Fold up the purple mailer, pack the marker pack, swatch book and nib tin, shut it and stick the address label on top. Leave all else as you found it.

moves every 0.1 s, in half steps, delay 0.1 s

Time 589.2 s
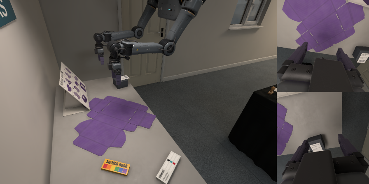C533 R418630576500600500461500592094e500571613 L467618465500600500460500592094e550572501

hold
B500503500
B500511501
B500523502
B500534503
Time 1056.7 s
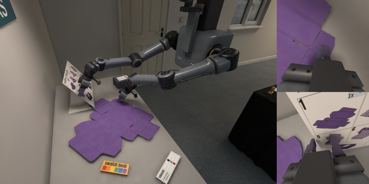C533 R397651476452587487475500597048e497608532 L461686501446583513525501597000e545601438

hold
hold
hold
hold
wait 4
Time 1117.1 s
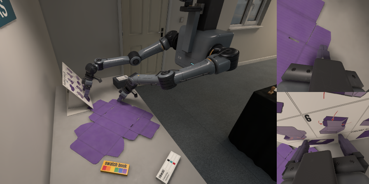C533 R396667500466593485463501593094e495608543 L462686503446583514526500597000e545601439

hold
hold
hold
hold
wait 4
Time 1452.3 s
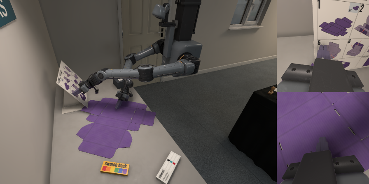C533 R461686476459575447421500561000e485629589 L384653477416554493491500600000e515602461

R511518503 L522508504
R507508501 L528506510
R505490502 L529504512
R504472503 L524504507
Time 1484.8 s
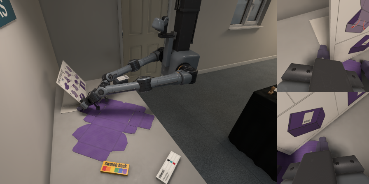C533 R402686506432570521525496597000e494632559 L387686473427566517523501597000e513625465

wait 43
R497510472
hold
hold
hold
hold
hold
hold
hold
hold
hold
hold
hold
hold
hold
hold
hold
hold
hold
hold
hold
hold
hold
hold
hold
hold
hold
hold
hold
hold
hold
hold
hold
hold
hold
hold
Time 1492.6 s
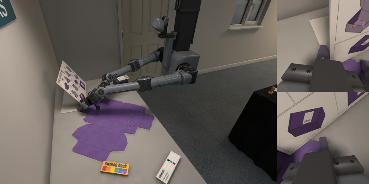C533 R402686506432570521525496597000e494632559 L387686473427566517523501597000e513625465

hold
hold
hold
hold
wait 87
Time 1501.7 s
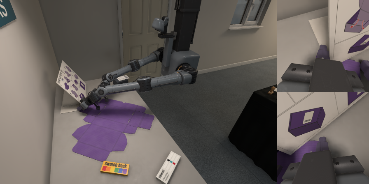C533 R402686506432570520525496597000e494632559 L387686474427566517523501597000e513625465

hold
hold
hold
hold
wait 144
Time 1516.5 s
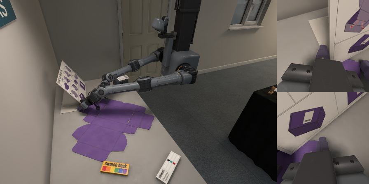C533 R402686506432570520525496597000e494632559 L387686474427566517524501597000e513625465

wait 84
L509510525
L507510526
hold
hold
hold
hold
hold
hold
hold
hold
hold
hold
hold
hold
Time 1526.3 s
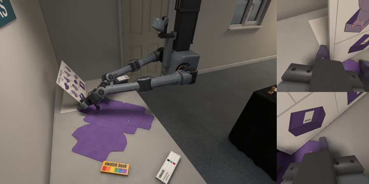C533 R402686506432570520525496597000e494632559 L387686474426566517523501597000e513625465

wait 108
L509510525
hold
hold
L508510528
hold
hold
hold
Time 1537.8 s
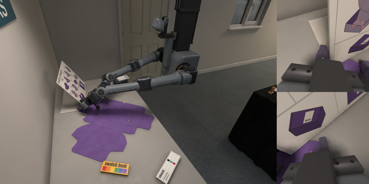C533 R402686506432570520525496597000e494632559 L387685474426566517523501597000e513625465

hold
hold
hold
hold
hold
hold
hold
hold
hold
hold
hold
hold
hold
hold
hold
hold
hold
hold
hold
hold
hold
hold
hold
hold
L508510528
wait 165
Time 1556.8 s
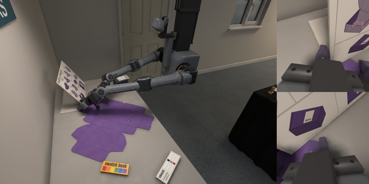C533 R402686506432570520525496597000e494632559 L387685474426565517523502597000e513625465

hold
hold
hold
hold
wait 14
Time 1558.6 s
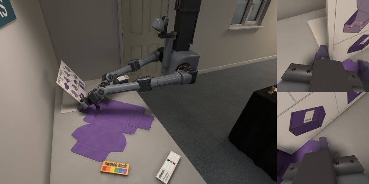C533 R402686506432570520525496597000e494632559 L387685475427565518524500597000e513625466

hold
hold
hold
hold
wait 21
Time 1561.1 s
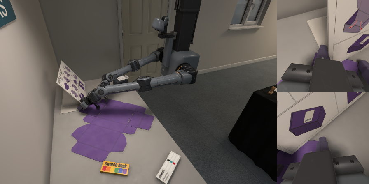C533 R402686506432570520525496597000e494632559 L387685475427566519524499597000e513625466

hold
hold
hold
hold
hold
hold
L507510521
L508510523
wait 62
L507510526
hold
hold
L507510526
hold
hold
hold
hold
hold
hold
hold
hold
hold
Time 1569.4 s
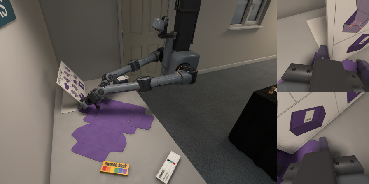C533 R402686506432570520525496597000e494632559 L387685475427566519524499597000e513625466

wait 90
L507510526
L508510528
hold
hold
hold
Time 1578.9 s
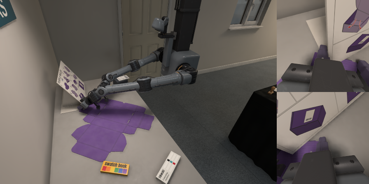C533 R402686506432570520525496597000e494632559 L387685476427566519524499597000e513625465

hold
hold
hold
hold
hold
hold
hold
hold
hold
hold
hold
hold
hold
hold
hold
hold
hold
hold
hold
hold
hold
hold
hold
hold
hold
hold
hold
hold
hold
hold
hold
hold
hold
hold
hold
hold
hold
hold
hold
hold
hold
hold
L507510526
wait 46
L505510527
L506510528
hold
hold
hold
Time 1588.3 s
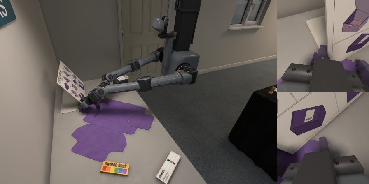C533 R402686506432570521525496597000e494632559 L388686476427566519524499597000e513625465

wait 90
L506510528
hold
hold
hold
hold
hold
hold
hold
hold
hold
hold
hold
hold
hold
hold
hold
hold
hold
hold
hold
hold
hold
hold
hold
hold
hold
hold
hold
hold
hold
hold
hold
hold
hold
hold
hold
hold
hold
hold
hold
hold
hold
hold
hold
hold
hold
hold
hold
hold
hold
hold
hold
hold
hold
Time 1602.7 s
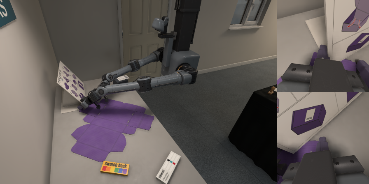C533 R402686506432570520525496597000e494632559 L388686477427566519524499597000e513625465

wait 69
L507510526
L506510528
hold
hold
hold
hold
hold
hold
hold
hold
hold
hold
hold
hold
hold
hold
hold
hold
hold
hold
hold
hold
hold
hold
hold
hold
hold
hold
hold
hold
hold
hold
hold
hold
hold
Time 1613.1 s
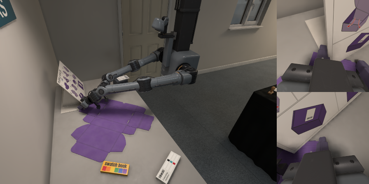C533 R402686506432570520525496597000e494632559 L388686477427566519524499597000e513625466

hold
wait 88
L508510528
hold
hold
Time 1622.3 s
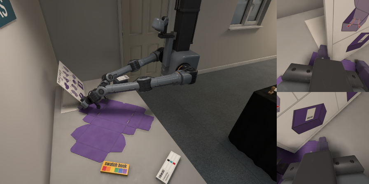C533 R402686506432570520525496597000e494632559 L388686477427566518524499597000e513625465

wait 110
L507510526
hold
hold
hold
hold
hold
hold
hold
hold
hold
L508510528
hold
hold
hold
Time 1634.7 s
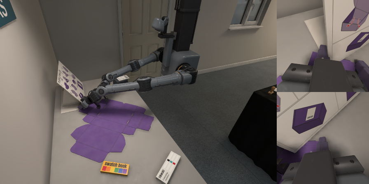C533 R402686506432570520525496597000e494632559 L388686478427566518524499597000e513624465

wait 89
L507510526
hold
hold
hold
hold
hold
hold
hold
hold
hold
hold
hold
hold
hold
hold
hold
hold
hold
hold
hold
hold
hold
hold
hold
hold
hold
hold
hold
hold
hold
L508510528
hold
L506510528
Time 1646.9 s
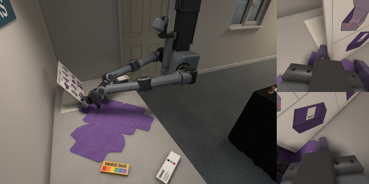C533 R402686506432570520525496597000e494632559 L388686478427566518524499597000e513624465

hold
hold
hold
hold
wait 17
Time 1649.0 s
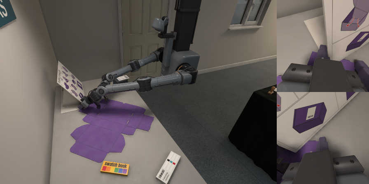C533 R402686506432570520525496597000e494632559 L388686478427566518524499597000e513624465

hold
hold
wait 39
R498510479 L507510521
R500510482 L505510518
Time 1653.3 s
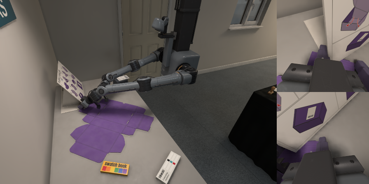C533 R402686505432570520525496597000e494632559 L388686478427566518524499597000e513624466

R500510487 L505510513
R501510488 L503510510
R501510493 L503510505
R501508497 L504508503
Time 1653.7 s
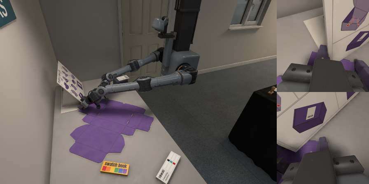C533 R402686506431570519524498597000e492633562 L387686478427566520525499597000e513625466

R502504499 L506502499
R502498504 L509494495
R506488508 L513484491
R507478510 L518476486
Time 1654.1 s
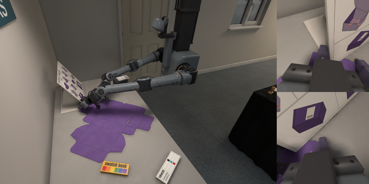C533 R402686506431571516523499597000e490634565 L388685477428566520526499597000e513624465

R510472511 L528468481e521460437
R515470512 L542462478e535454420
R524470512 L554462478e542454421
R526474511 L555464480e544466429
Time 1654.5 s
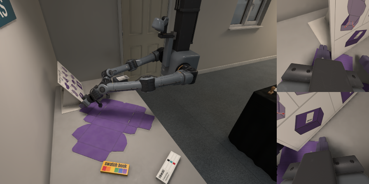C533 R405680508431571516522500598000e488635570 L394678473428567519525500597000e519616452

R515484508 L535478488e528484458
Le508496489
hold
hold
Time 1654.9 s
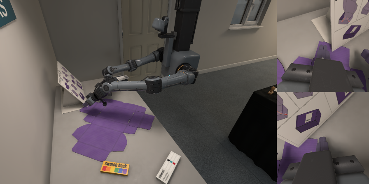C533 R409677510431571516522500598000e487637572 L402673471428567519525499597000e525612442

hold
hold
hold
R502500499 L500502500
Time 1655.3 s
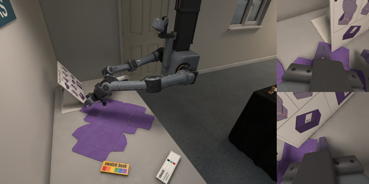C533 R409677510431571516522500597000e487636572 L402673471428567519525499597000e524612443

hold
hold
hold
R500498500 L500498500
R498490501e500488500 L500490500e500488500
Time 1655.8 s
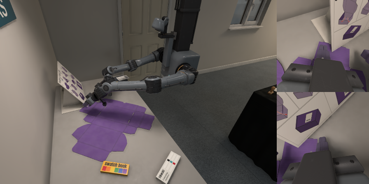C533 R409677510431571516522500597000e487637572 L402673471428567519525499597000e525612442

R498480501e500476500 L500480500e500476500
R500470500e500466500 L498468501e498468501
R500460500e500462500 L498460501e500462500
R500450500e500458500 L500452500e500456500
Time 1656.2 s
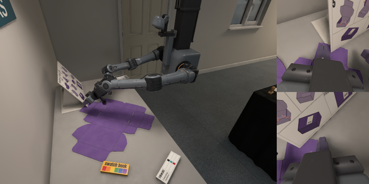C533 R409672510431571516522500597000e487632572 L402669471428567519526499597000e525607442

R500450500e500456500 L500452500e502456499
R500454500e500456500 L500454500e500456500
R500460500e500456500 L501458497e500458500
R500458500e500456500 L500456500e500456500
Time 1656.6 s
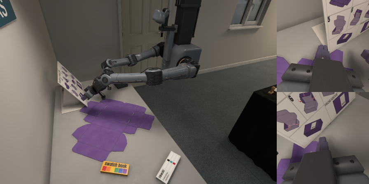C533 R409661510431571516522500597000e487622572 L402658471428567519525499597000e525597442

R500456500e500456500 L500458500e500456500
R500456500e500456500 L500458500e500456500
R500456500e500456500 L500454500e500456500
R500456500e500456500 L500454500e500456500
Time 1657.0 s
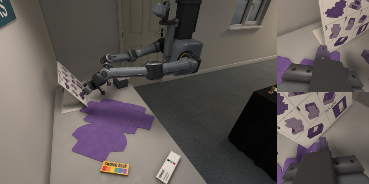C533 R409652510431571516522500597000e487612572 L402648471428567519525499597000e525587442

R500458500e500456500 L500458500e500456500
R500456500e500456500 L500458500e500456500
R500456500e500456500 L500456500e500456500
R500458500e500458500 L500458500e500456500
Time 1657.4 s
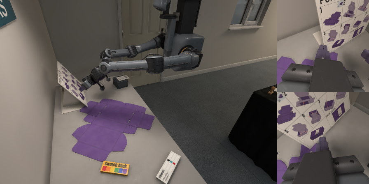C533 R409642510431571516522500597000e487602572 L402638471428567519525499597000e525577442

R500460500e500458500 L500460500e500458500
R500458500e500458500 L500460500e500458500
R500460500e500458500 L500460500e500460500
R500468500e500462500 L500466500e500464500
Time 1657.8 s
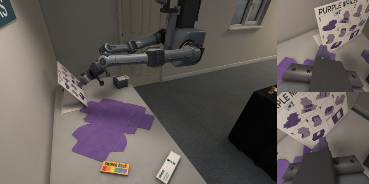C533 R409632510431571516522500597000e487593572 L402629471428567519525499597000e525568442

R500476500e501470502 L500478500e500470500
R501488502e501484502 L500488500
hold
hold
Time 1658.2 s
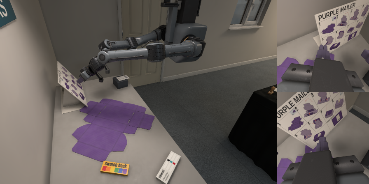C533 R409627510431571516522500597000e487586572 L402624471428567519525499597000e524562443

R499496498
L500498500
hold
B500500504
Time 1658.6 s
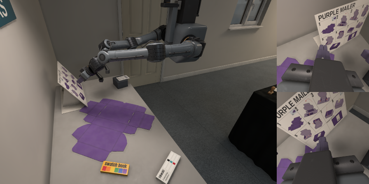C533 R409627510431571516522500597000e487586572 L402624471428567519525499597000e524562442

B500499514
B501498528
B502497543
B502496555
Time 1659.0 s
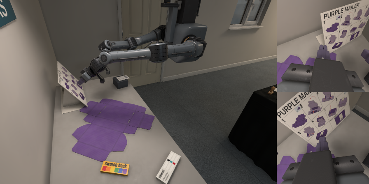C533 R410627503430571513518500598000e486586568 L405624463427567516521499598000e529562440

B502495564
B502495568
B502495570
B502495569
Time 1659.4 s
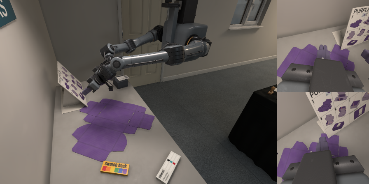C533 R421627472429571500499500600000e484586550 L424624432426567502502499600000e550562433

B502495563
B502496555
R499500503 B501497543
B501498530
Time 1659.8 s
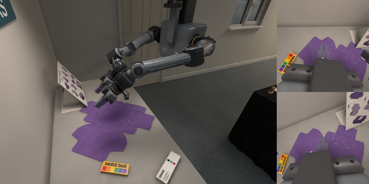C533 R437627445430571487482500598000e485586531 L447624406426567489485499599000e572562429

B500499515
hold
hold
hold
